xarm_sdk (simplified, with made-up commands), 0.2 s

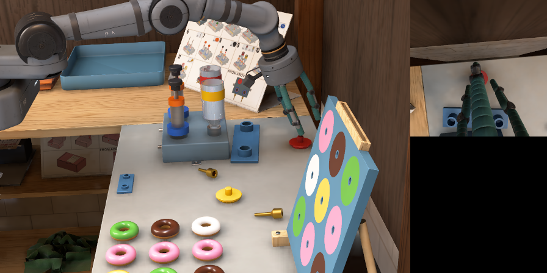R 822 117 68, 35 5 -94, 59 -79 18, 63. Camera 553 -1496 764, 1 91 -41, 100 -3 -4
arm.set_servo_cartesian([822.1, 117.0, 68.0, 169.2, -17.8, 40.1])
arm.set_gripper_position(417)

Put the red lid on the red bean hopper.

arm.set_servo_cartesian([821.9, 117.4, 68.0, 169.2, -17.8, 40.2])
arm.set_gripper_position(233)
